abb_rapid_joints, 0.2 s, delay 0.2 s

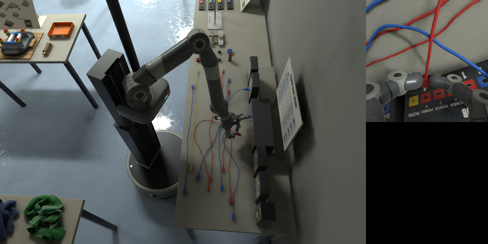R joints -50 60 -27 118 -22 -23 -7, 577 197 59, 45 6 -89, 11 99 12, 9, tips 0 -18 159, 30 124 158, 0 13 161, -30 127 155. Torso joints 910. Base. Camera 731 -588 1507, -30 42 -86, 89 45 -8
MoveAbsJ [-50.3,59.6,-27.4,117.5,-22.1,-23.0,-7.3], vmax, fine, tool0;
g_MoveTo 8.6;
Set_thumb [0.0,-18.5,159.5];
Set_index [30.3,123.8,157.9];
Set_middle [0.0,13.4,161.1];
Set_ring [-30.3,126.6,155.1];
Set_torso [910.3];
Set_base [0.0,0.0,0.0];

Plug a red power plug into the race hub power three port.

MoveAbsJ [-48.2,59.9,-27.4,116.7,-27.1,-25.9,-10.3], vmax, fine, tool0;
g_MoveTo 0.0;
Set_thumb [0.0,1.5,146.3];
Set_index [30.3,126.2,155.6];
Set_middle [0.0,-16.5,140.0];
Set_ring [-30.3,126.7,154.9];
Set_base [-0.1,0.0,0.0];
